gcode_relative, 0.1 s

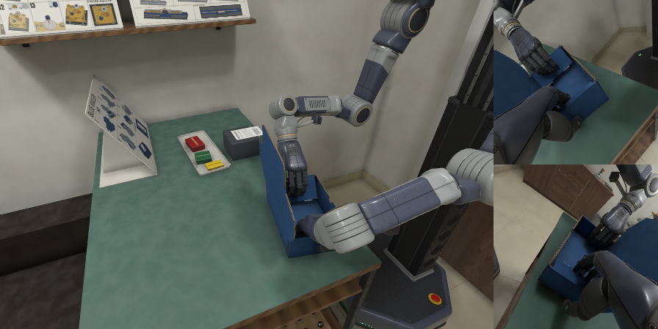R 490 -82 849, 1 1 -100, 18 98 1, 56, tips 15 15 124, 21 86 125, 4 87 126, -13 81 122, -27 81 109. L 547 139 828, 0 -1 -100, 30 95 -1, 3, tips 17 -50 119, 20 -69 125, 4 -68 124, -13 -66 121, -27 -66 109. Base. Camera 859 483 1387, -29 -77 -57, -93 37 -2

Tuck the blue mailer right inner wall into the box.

T1 G91 G1 X2.6 Y-0.9 Z-0.4 A0.0 B0.0 C0.0 S53.0
T1 M100 (index) -0.8 1.4 0.6
T1 M100 (ring) -1.0 0.5 0.0
T1 M100 (little) 0.0 -1.1 0.0
T2 G91 G1 X0.0 Y0.0 Z0.0 A0.0 B0.0 C0.0 S0.1
